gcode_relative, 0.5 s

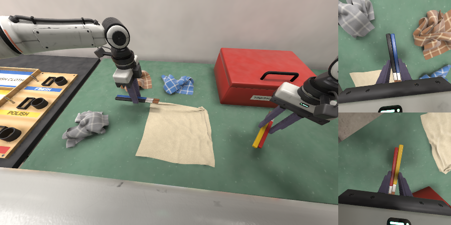R 390 -334 878, 0 1 -100, 59 81 1, 25. L 491 190 872, 0 1 -100, 100 -2 0, 27. Base. Head 6 54. Camera 142 7 1268, 58 6 -81, 10 -99 0

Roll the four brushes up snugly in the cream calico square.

T1 G91 G1 X-0.5 Y6.1 Z4.7 A0.1 B0.0 C-15.2 S19.1
T2 G91 G1 X-22.5 Y-86.1 Z-0.5 A0.0 B0.0 C0.0 S20.4
